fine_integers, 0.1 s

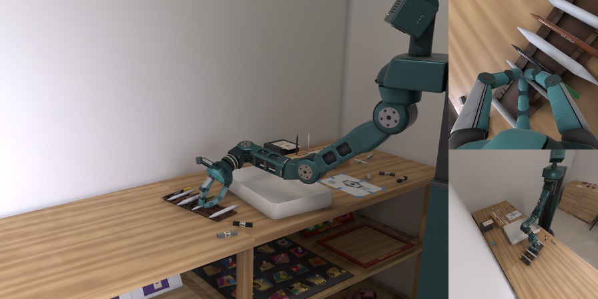R 664 169 29, 26 50 -82, 0 -85 -52, 8, tips 0 -16 152, 10 6 154, -8 5 153. Base. Camera -366 1491 747, 55 -78 -30, -81 -58 0
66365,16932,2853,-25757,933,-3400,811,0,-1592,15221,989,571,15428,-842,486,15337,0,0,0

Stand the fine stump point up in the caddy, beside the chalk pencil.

66456,16434,4241,-25805,902,-3488,0,0,-1610,15228,-399,-222,14612,461,-258,14474,-20,0,0
